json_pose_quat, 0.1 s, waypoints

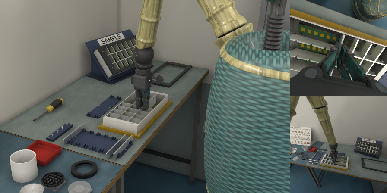R 480 -464 56, 0 0 -100, 22 98 0, 3. Base. Camera 185 1008 790, 17 -89 -42, -98 -20 2
{"arm": {"position": [0.480, -0.464, 0.056], "rotation": [0.001, -0.112, -0.994, -0.002], "gripper": 0.003}, "base": [0.000, 0.000, 0.000]}

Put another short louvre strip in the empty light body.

{"arm": {"gripper": 0.013}, "base": [0.000, 0.000, -0.001]}
